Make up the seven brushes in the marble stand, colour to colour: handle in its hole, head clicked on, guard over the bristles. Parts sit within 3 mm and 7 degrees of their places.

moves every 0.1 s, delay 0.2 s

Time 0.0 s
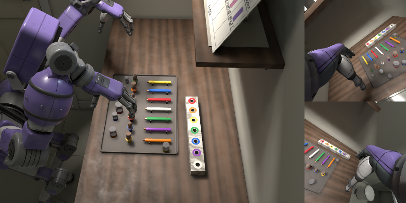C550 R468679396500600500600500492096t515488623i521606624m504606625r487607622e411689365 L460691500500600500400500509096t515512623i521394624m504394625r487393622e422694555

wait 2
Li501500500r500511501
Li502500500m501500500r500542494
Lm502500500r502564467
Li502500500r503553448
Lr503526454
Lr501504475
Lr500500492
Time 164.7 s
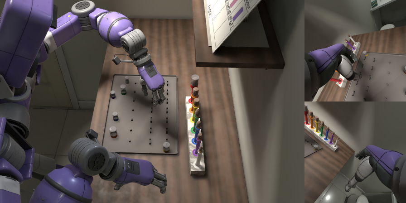C550 R488698345500600500599500513096t515488623i521606624m504606625r487607622e422679285 L491725441500600500439500579044t515483624i524424626m506424626r490460566e429686517

L458526485500517501500
L458526483499515501500
L460524483499511500500
L463523483500509500500
L470519486500507501500
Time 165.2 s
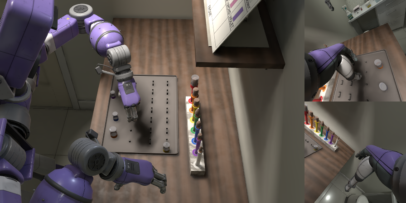C550 R488698344500600500599500513096t515488623i521606624m504606625r487607622e422679285 L472737434500600500464500593044t515483624i524424626m506424626r490460566e426691520

L479513489500505501500
L490507494
hold
hold
L500500501
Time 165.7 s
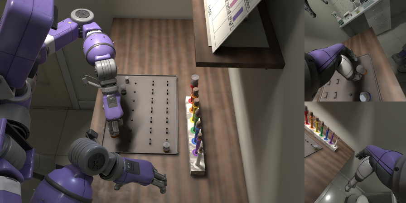C550 R488698344500600500599500513096t515488623i521606624m504606625r487607622e422679285 L458746427500600500475500597044t515483624i524424626m506424626r490460566e425696519

L500501501t500497500i500503500m501503500
L500508500t500494500i500505500m501505500
L500514500i500505500m500505500e500503499
L500515500t500495500i500505500m500506500
L500513500t500496500i500505500m500506500
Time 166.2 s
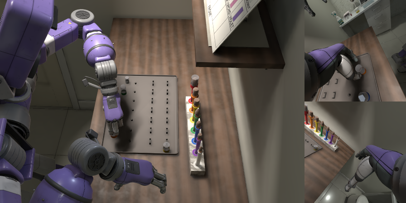C550 R488698344500600500599500513096t515488623i521606624m504606625r487607622e422679285 L458748427500600500474500597037t515480625i524427626m507427626r490460566e425696519

L500508500t500496500i500505500m500506500
L500503500t500496500i500505500m500506500
Lt500495500i500506500m500506500
Lt500495500i500506500m500506500
Lt500498499i500501499m500501499
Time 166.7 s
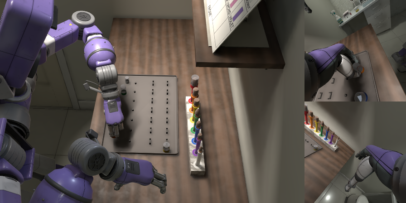C550 R488698344500600500599500513096t515488623i521606624m504606625r487607622e422679285 L458753427500600500474500597024t515474625i524434626m506436626r490460566e425698519

Lt501493498i499502499m500502498
Lt501488497i499503499m500504498r500500497
Lt501487497i499505499m499505498
Li499506498r500500497
Li499507498m499507498r500500497
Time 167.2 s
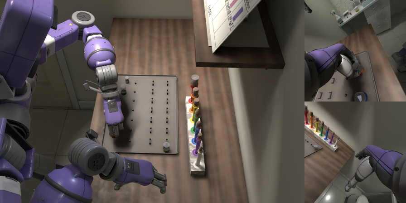C550 R488698344500600500599500513096t515488623i521606624m504606625r487607622e422679285 L458753427500600500474500597021t515472624i524435626m507437625r490460563e425698519

L500499500
L502493501r500500497
L506486502500498499500
L516483504500496500500r500499497
L527481507500494500500
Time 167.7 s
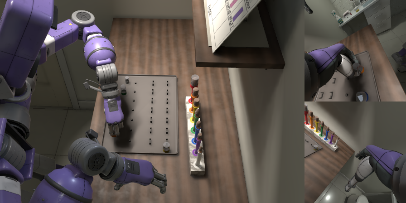C550 R488698344500600500599500513096t515488623i521606624m504606625r487607622e422679285 L459751427500600500474500597020t515472624i523436625m506438626r490460560e425697519

L537479510500492500500
L543475512500489500500t500488497r500499498
L546473513500487500500e510484495
L545472513500485499500
L544472514500483499500
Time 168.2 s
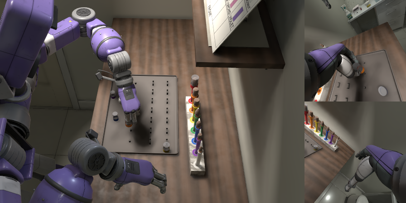C550 R488698345500600500599500513096t515488623i521606624m504606625r487607622e422679285 L476739432500600500460500592020t515472624i523436625m506438626r490458557e428693518

L544471514500482500500
L544471515500481500500
L542472514501481500500
L544470515501481499500e513482487
L544471515500482499500e514481485
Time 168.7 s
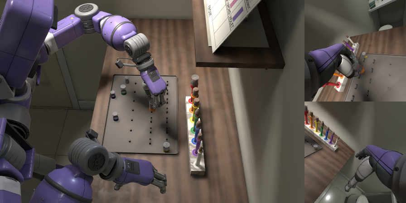C550 R488698345500600500599500513096t515488623i521606624m504606625r487607622e422679285 L500724440499600499433500574020t515472624i523436625m506438626r490458556e434685514

L544475516500484499500
L545479516500486500500
L546484516501488499500
L543492514501491499500
L536498511501493499500
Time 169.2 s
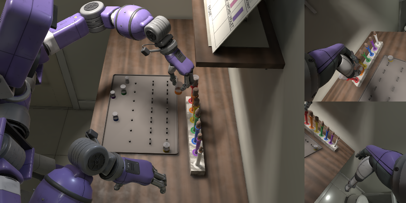C550 R488698344500600499599500513096t515488623i521606624m504606625r487607622e422679285 L524710448499600499414500551020t515472624i523436625m506438626r490458556e443677504

L527502508500495499500
L513503504
L504502502
hold
hold
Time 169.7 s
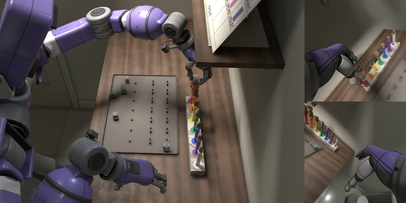C550 R488698345500600500599500513096t515488623i521606624m504606625r487607622e422679285 L538709453500600499409500542020t515472624i523436625m506438626r490458556e450676494

L501503499
L502506498
L502510499
L501513499e500502501
L500515500
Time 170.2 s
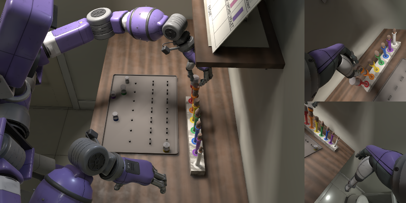C550 R488698344500600500599500513096t515488623i521606624m504606625r487607622e422679285 L538712452500600500409500542020t515472624i523436625m506438626r490458556e450678493

L499515500
L499516501
L500515501
L501511500
L500507500
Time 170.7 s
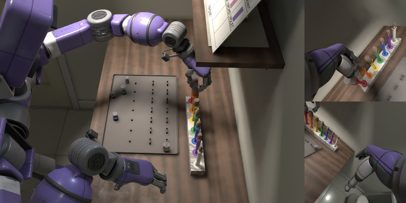C550 R488698344500600500599500513096t515488623i521606624m504606625r487607622e422679285 L538719453500600500410500543020t515472624i523436625m506438626r490458556e450680494

L500503500t499489497m501506497r499499500
L500501500
hold
hold
hold
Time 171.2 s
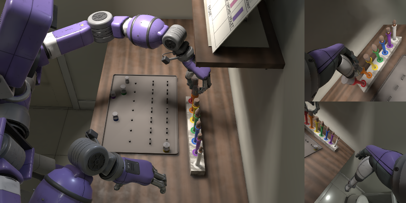C550 R488698344500600500599500513096t515488623i521606624m504606625r487607622e422679285 L538721452500600500409501543021t514473624i523436625m507438625r489457556e450682495

L500501500t500494499i500503499m500503499
Lt501500500i500499500m500501500
Lt500501500m500499500
Lt500501500i500498500m500498500
L500500500t500502500i500498500m500497500
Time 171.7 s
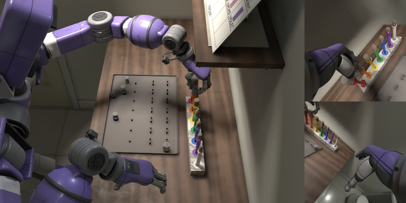C550 R488698344500600500599500513096t515488623i521606624m504606625r487607622e422679285 L538721452500600500409501543022t514474625i524436625m507437625r489457556e450682495

L500498500t500503500i500497500m500497500
L499493496500499500500t500508500i500492500m500490500r500501504
L496489489500498500500t501506500i500491500m500490500r500501505
L489488479500497500500m499492500r501501505
L481488471500495500500r501501505
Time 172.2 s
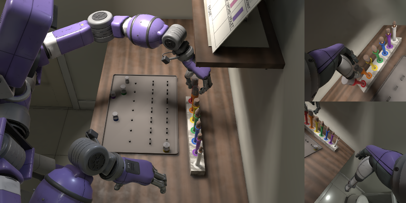C550 R488698345500600500599500513096t515488623i521606624m504606625r487607622e422679285 L538719450500600500409501541038t514481625i524428625m507428625r489458559e450681494

L472490469500492500500r501501505
L465494468500490500500r500501504e495486506
L462504468500487501500
L464514469500485501500
L470525469500484501500
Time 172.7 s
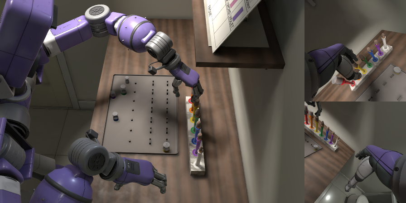C550 R488698345500600500599500513096t515488623i521606624m504606625r487607622e422679285 L522716434501600500404501526042t515482624i524425625m506425625r490459565e448675496

L477533469500484500500
L485537469500486500500
L489540469500488501500e515515472
L494541473500490501500
L497538477500492500500
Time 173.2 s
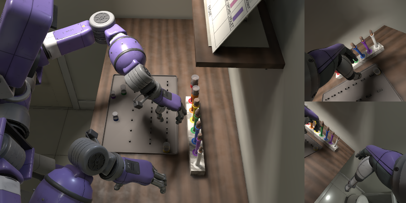C550 R488698344500600500599500513096t515488623i521606624m504606625r487607622e422679285 L511733418500600501400500500042t515482624i524425625m506425625r490459566e454681487

L499530485500495500500
L500523491500497500500
L500512497
L500504500
hold
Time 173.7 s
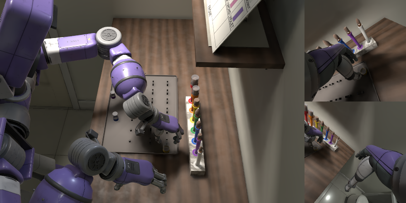C550 R488698344500600500599500513096t515488623i521606624m504606625r487607622e422679285 L510747411500600501400500491042t515482624i524425625m506425625r490459566e457688478

L500500500
L500501500t500497500i500503500m500503500
L499507499499500500500t500495500i500505500m500505500
L498514498t500495500i500505500m500505500e500504500
L498515499t500495500i500505500m500505500e501505497
L499512499t500495500i500505500m500505500
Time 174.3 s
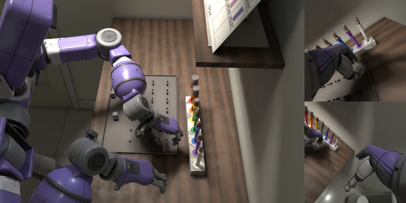C550 R488698344500600500599500513096t515488623i521606624m504606625r487607622e422679285 L510750410500600500400500491036t515479624i524428625m506428625r490459566e457690478

L500507499i500505500m500505500
L500503500t500495500i500505500m500505500
Lt500495500i500505500m500505500
Lt500495500i500505500m500505500
Lt500500499i500501500m500506500
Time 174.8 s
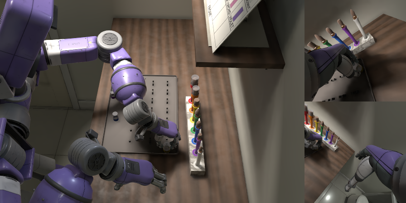C550 R488698344500600500599500513096t515488623i521606624m504606625r487607622e422679285 L510754410500600500400500491022t515473625i524435625m506435625r490459566e457692478

Lt500496499i500502499m500502499
Lt501490497i499503498m500502498r500500498
Lt501487497i499504499m500502498r500500497
Lt501490497
Lt501492498r500500497
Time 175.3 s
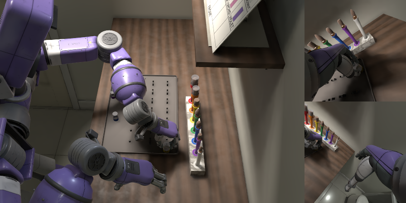C550 R488698344500600500599500513096t515488623i521606624m504606625r487607622e422679285 L510754410500600500400500491019t515471624i524437625m506437625r490459565e457692478

L500499500i499506498m500505498r500500497
L501492501
L502484503t500492498r500500497
L504475509t500491498
L507468515r500499497
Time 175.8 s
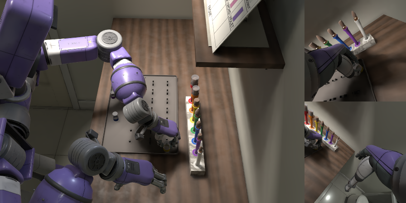C550 R488698344500600500599500513096t515488623i521606624m504606625r487607622e422679285 L510752410500600500400500491019t515471624i524437625m506437625r490459560e457691478

L511459520t501490498e495477515
L513454523r500499498e494472514
L515453523r500499499
L518454524t501489497r500499499
L524458526
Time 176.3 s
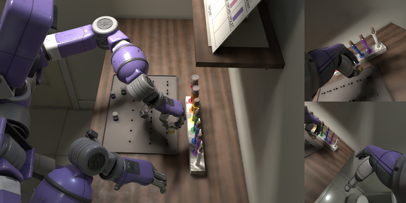C550 R488698344500600500599500513096t515488623i521606624m504606625r487607622e422679285 L515731420500600500400500491018t515471624i524437625m506437625r490458557e455681484

L529463527r500499499
L534474528m500505498
L536484529t501489497e501495496
L531494524i499506499e502497494
L523500516500500499500
